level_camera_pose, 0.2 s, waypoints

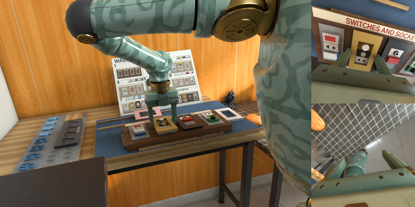R 693 294 825, 0 100 0, 99 0 -12, 110. L -1 334 712, 0 100 0, 97 0 23, 71. Base. Camera 408, -3 34 94, 100 8 0
R673574456500600500599500488110 L500583428500600500597500523071 B500500500

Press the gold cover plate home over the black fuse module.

L500585428500600500597500523060
